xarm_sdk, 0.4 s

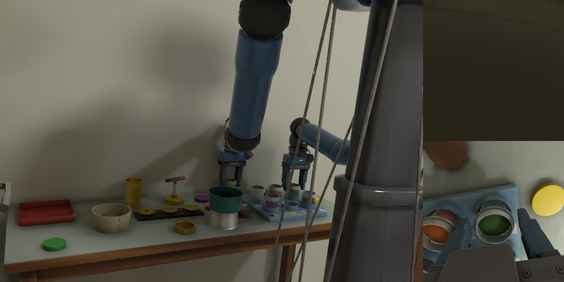R 525 -119 63, 0 0 -100, 24 -97 0, 66. L 583 111 53, 0 0 -100, 23 -97 0, 53. Base. Camera -794 512 488, 96 -22 -19, -21 -97 8
right.set_servo_cartesian([525.2, -119.0, 63.2, 179.9, 0.0, 13.9])
right.set_gripper_position(595)
left.set_servo_cartesian([583.4, 110.9, 52.8, 179.9, -0.3, 13.4])
left.set_gripper_position(477)
base.move(0.0, 0.0, 0.0)

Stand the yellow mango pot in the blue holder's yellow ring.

right.set_servo_cartesian([530.0, -129.9, 95.0, 179.9, 0.1, 13.9])
left.set_servo_cartesian([549.5, 75.0, 111.7, 180.0, -0.2, 13.4])
left.set_gripper_position(423)
base.move(0.1, 0.0, 0.0)
